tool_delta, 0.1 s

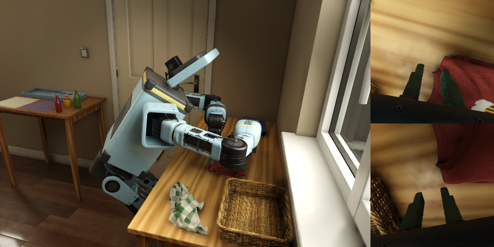R 308 659 1130, -3 99 -14, 24 14 96, 29. L 151 663 1177, -4 99 -13, 27 14 95, 29. Base. Camera 1508, 1 37 93, 100 -3 0

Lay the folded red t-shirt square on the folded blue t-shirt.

R500500500 L500500500 B501503499
